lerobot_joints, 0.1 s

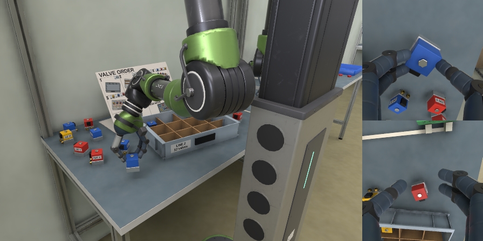R joints 65 -10 108 36 -81 115, 286 -510 152, 0 0 -100, -100 0 0, 44, tips 0 -31 146, 12 30 147, -12 30 147. L joints -14 -30 113 -39 -91 -78, 266 245 95, 1 0 -100, 8 100 0, 34, tips 0 27 145, 12 -24 146, -12 -26 146. Torso joints 816. Base. Camera -319 583 512, 66 -63 -41, -69 -73 1
{"right_j1.pos": 64.7, "right_j2.pos": -9.5, "right_j3.pos": 108.0, "right_j4.pos": 35.9, "right_j5.pos": -80.8, "right_j6.pos": 115.1, "right_grip.pos": 35, "right_thumb_x.pos": 0.0, "right_thumb_y.pos": -30.7, "right_thumb_z.pos": 145.7, "right_index_x.pos": 11.5, "right_index_y.pos": 29.6, "right_index_z.pos": 146.8, "right_middle_x.pos": -11.5, "right_middle_y.pos": 30.1, "right_middle_z.pos": 146.9, "left_j1.pos": -14.3, "left_j2.pos": -29.6, "left_j3.pos": 113.3, "left_j4.pos": -39.4, "left_j5.pos": -90.7, "left_j6.pos": -78.2, "left_grip.pos": 27, "left_thumb_x.pos": 0.0, "left_thumb_y.pos": 26.7, "left_thumb_z.pos": 144.8, "left_index_x.pos": 11.5, "left_index_y.pos": -23.6, "left_index_z.pos": 146.2, "left_middle_x.pos": -11.5, "left_middle_y.pos": -25.6, "left_middle_z.pos": 146.0, "t1.pos": 816.2, "forward.pos": 0.0, "left.pos": 0.0, "turn_left.pos": 0.0}

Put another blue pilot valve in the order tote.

{"right_j1.pos": 64.7, "right_j2.pos": -9.5, "right_j3.pos": 108.0, "right_j4.pos": 36.0, "right_j5.pos": -80.8, "right_j6.pos": 115.1, "right_grip.pos": 34, "right_thumb_x.pos": 0.0, "right_thumb_y.pos": -30.2, "right_thumb_z.pos": 145.7, "right_index_x.pos": 11.5, "right_index_y.pos": 29.8, "right_index_z.pos": 146.8, "right_middle_x.pos": -11.5, "right_middle_y.pos": 29.4, "right_middle_z.pos": 147.2, "left_j1.pos": -19.5, "left_j2.pos": -18.6, "left_j3.pos": 109.8, "left_j4.pos": -34.0, "left_j5.pos": -108.3, "left_j6.pos": -61.2, "left_grip.pos": 15, "left_thumb_x.pos": 0.0, "left_thumb_y.pos": 12.2, "left_thumb_z.pos": 140.8, "left_index_x.pos": 11.5, "left_index_y.pos": -10.3, "left_index_z.pos": 142.7, "left_middle_x.pos": -11.5, "left_middle_y.pos": -15.9, "left_middle_z.pos": 144.0, "t1.pos": 816.2, "forward.pos": 0.1, "left.pos": 0.0, "turn_left.pos": 0.0}
